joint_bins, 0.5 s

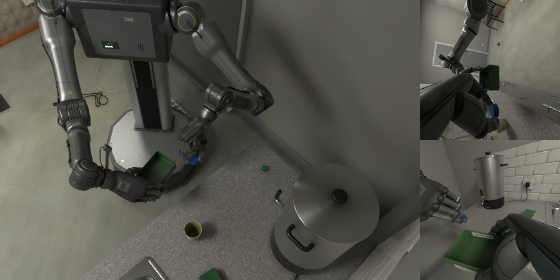R joints 66 -8 51 57 -93 -9, 671 178 1064, -57 32 -76, 49 87 0, 85, tips 18 4 148, 25 107 149, 5 107 149, -15 107 145, -33 105 130. L joints 26 47 131 61 -85 -42, 594 326 1087, 60 18 -78, -27 96 1, 14, tips 18 -33 148, 18 -79 149, 8 -52 80, -12 -49 71, -25 -48 64. Torso joints 769. Camera 1226 388 2210, -54 -1 -84, -6 100 3

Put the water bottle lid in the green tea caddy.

128 128 129 127 128 128 156 128 128 128 128 128 128 128 128 128 128 128 128 128 128 128 152 67 115 107 86 101 0 128 130 128 128 127 128 128 128 128 128 129 128 128 128 127 128
